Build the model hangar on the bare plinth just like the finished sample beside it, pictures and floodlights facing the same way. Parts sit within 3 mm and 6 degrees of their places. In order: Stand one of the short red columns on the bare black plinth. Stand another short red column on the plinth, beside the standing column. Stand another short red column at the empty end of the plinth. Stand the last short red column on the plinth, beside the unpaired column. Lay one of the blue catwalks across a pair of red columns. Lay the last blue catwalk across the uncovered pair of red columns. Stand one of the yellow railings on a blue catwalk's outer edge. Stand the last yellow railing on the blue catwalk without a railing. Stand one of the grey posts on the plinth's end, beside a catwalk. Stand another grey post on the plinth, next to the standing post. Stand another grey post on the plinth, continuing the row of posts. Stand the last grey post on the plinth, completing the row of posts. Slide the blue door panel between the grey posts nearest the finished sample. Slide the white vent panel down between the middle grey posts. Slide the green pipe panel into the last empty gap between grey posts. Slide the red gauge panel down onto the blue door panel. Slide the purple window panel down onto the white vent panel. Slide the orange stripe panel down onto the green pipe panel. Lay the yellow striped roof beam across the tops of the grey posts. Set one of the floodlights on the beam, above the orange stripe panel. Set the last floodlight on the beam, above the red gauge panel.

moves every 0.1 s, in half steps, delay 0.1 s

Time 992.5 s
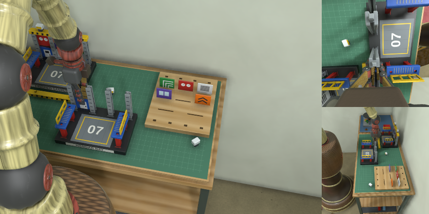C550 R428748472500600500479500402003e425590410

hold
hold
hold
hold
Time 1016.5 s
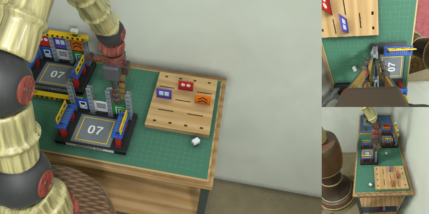C550 R461736465500600500479501402015e441583399

R502442499
R502438499
R508438502
R534446516
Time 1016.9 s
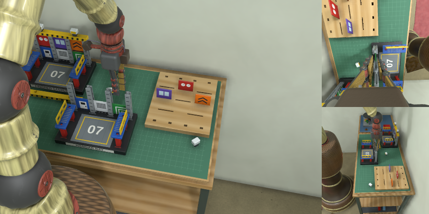C550 R461725465500600500479500402015e439577393

R563466530500500500503
R588498542
R596528547
R598544546
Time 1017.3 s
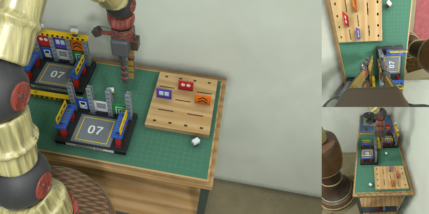C550 R472717471500600500479501402015e443577393

R595546545
R594544544
R594544544
R595544545
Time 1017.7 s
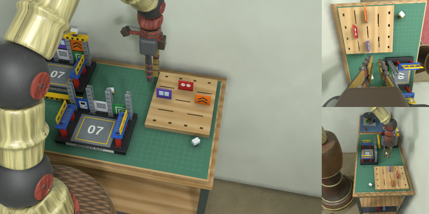C550 R491727481500600500479499402018e455587405

R595544545
R592546545
R586544543
R567540532
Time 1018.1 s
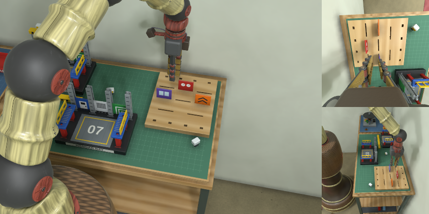C550 R510735490500600500479499402018e467601414

R545534521
R520524508
R506514501
hold
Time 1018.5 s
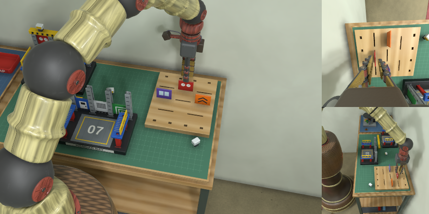C550 R521743496500600500479500402018e473611419

hold
hold
hold
R497516499
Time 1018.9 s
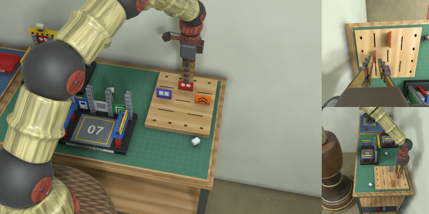C550 R521744496500600500479500402018e473611419

R497532499
R496542498
R498536497
R498522497
